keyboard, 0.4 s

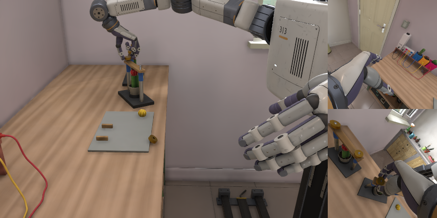R -153 341 1275, 0 100 1, 93 0 36, 24, tips 15 27 125, 24 65 126, 6 66 125, -10 41 61, -22 39 55. L 134 188 361, -66 62 43, 54 -1 84, 96, tips 15 12 123, 21 -106 124, 4 -106 125, -13 -107 122, -28 -104 102. Base. Camera 513, 0 42 91, 100 0 0

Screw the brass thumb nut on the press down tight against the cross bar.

R> d1 r1 q1 x3 thumb 0 -5 1 index 1 3 1 middle 0 1 1 little 1 1 0
